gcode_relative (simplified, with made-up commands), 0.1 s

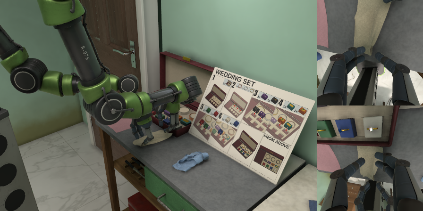R 478 -271 854, -5 24 -97, -31 -93 -21, 22, tips 0 -21 146, 12 19 147, -12 19 146. L 365 -234 852, 18 16 -97, -31 -93 -21, 22, tips 0 20 146, 12 -19 147, -12 -19 146. Camera -424 -798 1514, 75 46 -47, 51 -86 -4

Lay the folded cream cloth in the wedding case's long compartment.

T1 G91 G1 X0.0 Y-0.7 Z-0.5 A-0.8 B0.1 C-0.2 S22.4
T2 G91 G1 X0.1 Y0.3 Z-0.4 A-0.8 B0.1 C-0.5 S25.8
T2 M100 (thumb) 0.0 1.0 0.0
T2 M100 (index) 0.0 -1.1 0.0
T2 M100 (middle) 0.0 -1.0 0.0
